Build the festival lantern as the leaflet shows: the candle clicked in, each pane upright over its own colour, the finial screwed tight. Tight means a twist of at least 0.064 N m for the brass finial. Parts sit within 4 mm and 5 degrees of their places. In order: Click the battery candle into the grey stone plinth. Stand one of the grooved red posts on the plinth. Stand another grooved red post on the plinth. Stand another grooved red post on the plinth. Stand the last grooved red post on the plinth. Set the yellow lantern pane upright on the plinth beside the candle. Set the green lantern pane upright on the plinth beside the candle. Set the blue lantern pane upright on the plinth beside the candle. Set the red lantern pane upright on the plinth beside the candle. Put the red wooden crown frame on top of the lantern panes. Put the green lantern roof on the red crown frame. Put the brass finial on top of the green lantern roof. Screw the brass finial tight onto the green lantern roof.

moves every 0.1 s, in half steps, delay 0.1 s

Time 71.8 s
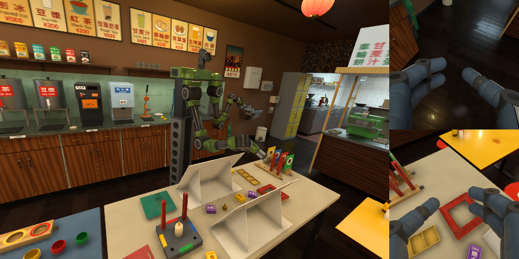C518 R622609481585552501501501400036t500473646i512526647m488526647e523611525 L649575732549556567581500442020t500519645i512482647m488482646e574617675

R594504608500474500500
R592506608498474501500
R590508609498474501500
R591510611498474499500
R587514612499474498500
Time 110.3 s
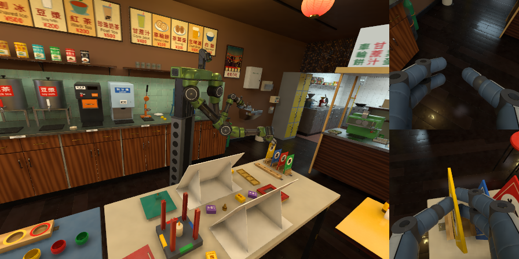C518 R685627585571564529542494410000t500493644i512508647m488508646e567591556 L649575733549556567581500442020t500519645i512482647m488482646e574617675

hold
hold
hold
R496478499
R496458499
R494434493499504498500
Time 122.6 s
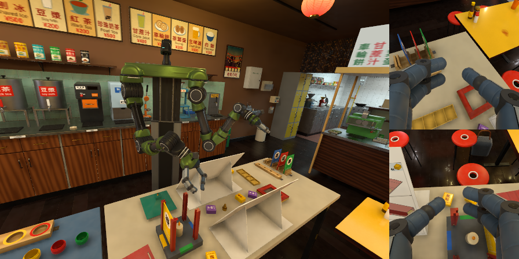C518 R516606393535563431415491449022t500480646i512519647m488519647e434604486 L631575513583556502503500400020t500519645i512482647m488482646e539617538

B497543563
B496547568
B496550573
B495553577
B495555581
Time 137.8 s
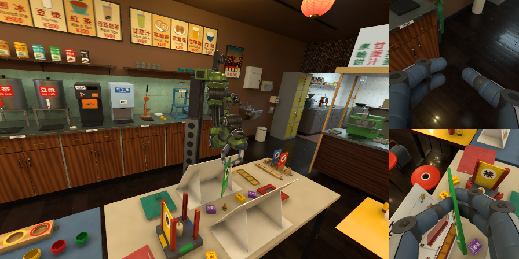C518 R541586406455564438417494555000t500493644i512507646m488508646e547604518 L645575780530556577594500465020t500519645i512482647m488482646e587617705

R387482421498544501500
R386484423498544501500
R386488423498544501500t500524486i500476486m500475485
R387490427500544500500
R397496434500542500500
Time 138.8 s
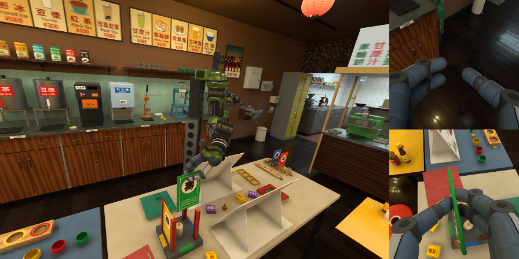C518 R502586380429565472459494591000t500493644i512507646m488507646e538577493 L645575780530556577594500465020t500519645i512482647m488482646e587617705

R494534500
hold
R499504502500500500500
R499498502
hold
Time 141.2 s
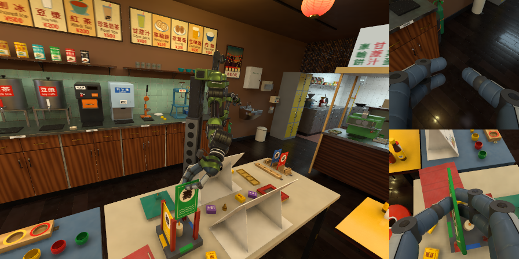C518 R501596380429564473460494591000t500493644i512507646m488507646e538579495 L645575780530556577594500465020t500519645i512482647m488482646e587617705

R499514504
R499534504
R501564502
R501582502501500502500
R501598502
R501602502
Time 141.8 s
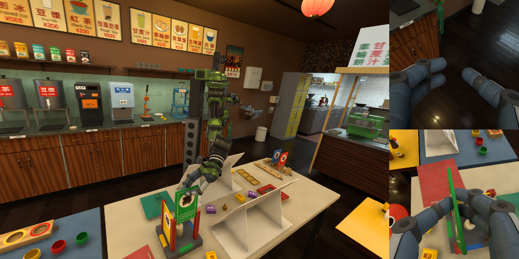C518 R501604380428564473460494591000t500493644i512507646m488507646e538581496 L645575780530556577594500465020t500519645i512482647m488482646e587617705

R501604502501498502500
R501602502
R501590504
R501574504
R501554504
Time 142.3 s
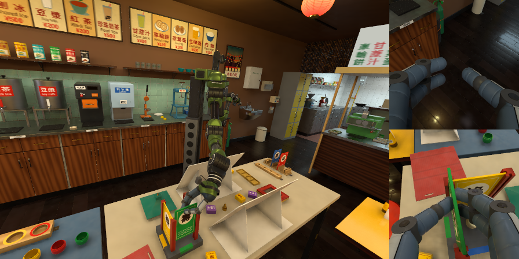C518 R501626380428563473459492591000t500493644i512507646m488507646e539582497 L645575780530556577594500465020t500519645i512482647m488482646e587617705

R501538502
R499520502
R499508502
hold
hold
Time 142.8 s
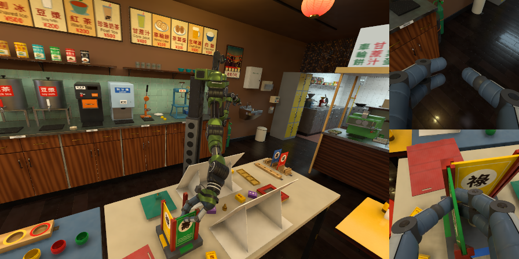C518 R501634380428563473459492591000t500493644i512507646m488507646e539581496 L645575780530556577594500465020t500519645i512482647m488482646e587617705

hold
Rt500513494i500487494m500486493
Rt500501500i500499500m500499500
Rt500499500i500501500m500501500
Rt500498500i500503500m500503500
Rt500497499i500503499m500503499
R499496502t500493500i500507500m500506500
R499478502t500493500i500506500
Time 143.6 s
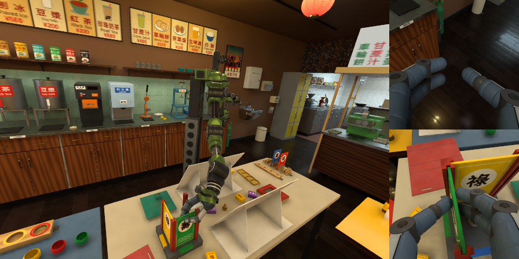C518 R501634380428564473459492591004t500490645i512510646m488511646e539581496 L645575780530556577594500465020t500519645i512482647m488482646e587617705

R499454502t500495501
R504422505500496500500m500502500
R510402512500492500500t500496500i500504500m500504500
R524406524502484499500t500497500i500503500
R540422538503474497500
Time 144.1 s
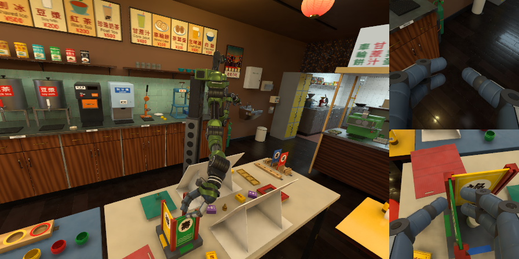C518 R502624380428564472458492590017t500482645i512517646m488516646e539584498 L645575780530556577594500465020t500519645i512482647m488482646e587617705

R560442555505464496500
R576452567507456496500
R588462580505452496500
R594466587505450496500
R599474594503450497500
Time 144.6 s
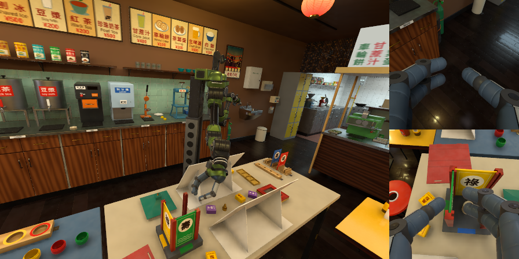C518 R515612391439566457436491577021t500480645i512519647m488519647e541598511 L645575780530556577594500465020t500519645i512482647m488482646e587617705

R602478597504450499500
R604484599504452499500
R605488601502452499500
R605492601501452498500
R603494603501452498500
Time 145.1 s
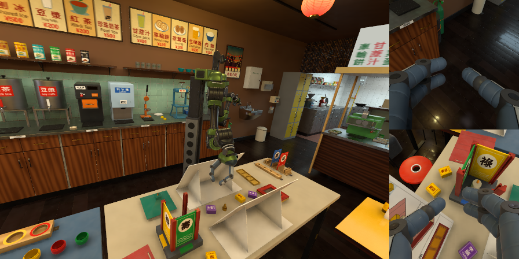C518 R536607410458568440414490549022t500480645i512519647m488519647e543610527 L645575780529556577594500465020t500519645i512482647m488482646e587617705

R605496602501454498500
R603498603501454498500
R603500601501456498500
R601500602501456498500
R603502601501456498500
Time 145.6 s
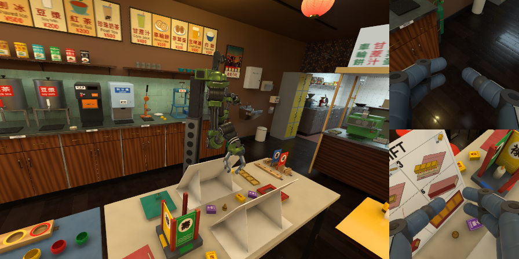C518 R559606431481568429402491518022t500480645i512519647m488519647e546617543 L645575780529556577594500465020t500519645i512482647m488482646e587617705

R603504601501454498500
R601504602501454498500
R601504602501456498500
R601506602501456498500
R601506602501456498500
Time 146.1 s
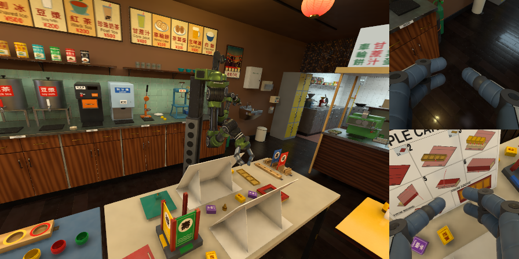C518 R581606452505568427401492486022t500480645i512519647m488519647e546620557 L645575780529556577594500465020t500519645i512482647m488482646e587617705

R599506602501456498500
R599506602499454498500
R599508602501454498500
R599508602501454498500
R599508602501454498500
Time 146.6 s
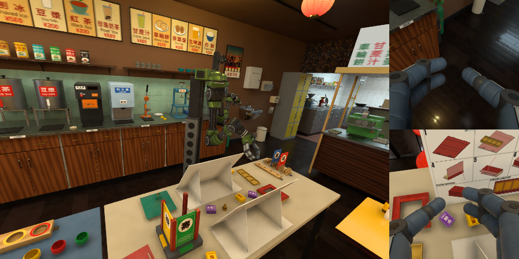C518 R602607474528567432411493456022t500480645i512519647m488519647e546622567 L645575781529556577594500465020t500519645i512482647m488482646e587617705

R599508602501454498500
R597508603501454498500
R597508603501454498500
R597510603501454498500
R597510603501454498500
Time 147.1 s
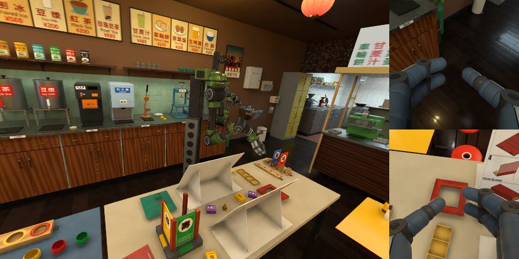C518 R623609496549567444429493430022t500480645i512519647m488519647e545622571 L645575781529556577594500465020t500519645i512482647m488482646e587617705

R597510603501454498500
R597512603501454498500
R598512605501452498500
R598512605501452498500
R595514603501452498500
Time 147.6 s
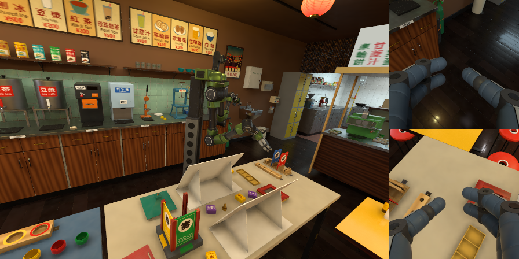C518 R644611518565566463456494411022t500480645i512519647m488519647e547622570 L645575781529556577594500465020t500519645i512482647m488482646e587617705

R595516603501452498500
R595518603501452498500
R596518605501450498500
R595522603501450498500
R593522604501450498500
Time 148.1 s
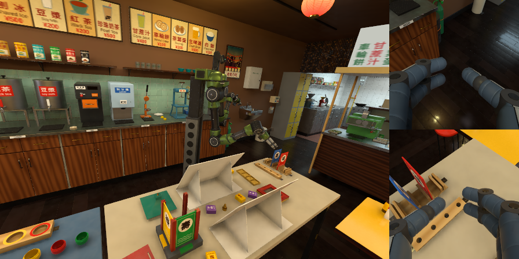C518 R664614541575565487488494401022t500480645i512519647m488519647e556621566 L645575781530556577594500465020t500519645i512482647m488482646e587617705

R590526601501450498500
R587528597499448498500
R580534589499450498500
R572536581499452498500
R554538563502462499500
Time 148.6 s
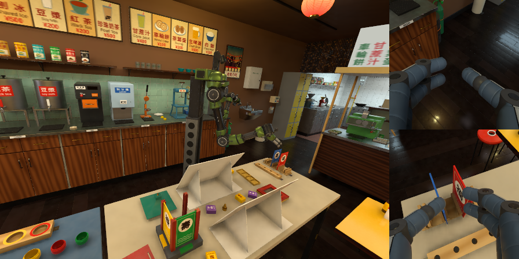C518 R683620562575564514524494403022t500480645i512519647m488519647e571617564 L645576781529556577594500465020t500519645i512482647m488482646e587617705

R536536544502474499500
R517526522500486500500
hold
hold
R498500501
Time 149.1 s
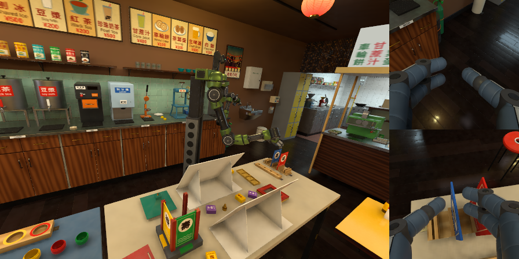C518 R691627572571564528542494409022t500480645i512519647m488519647e579614563 L645576781529556577594500465020t500519645i512482647m488482646e587617705

hold
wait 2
R497498497
R498498494
R498500492
hold
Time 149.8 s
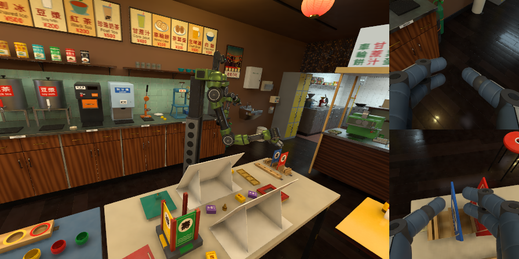C518 R691627572571564528542494409022t500480645i512519647m488519647e579614563 L645576781530556577594500465020t500519645i512482647m488482646e587617706

hold
hold
R500512500
R502528501
R507546504502498499500
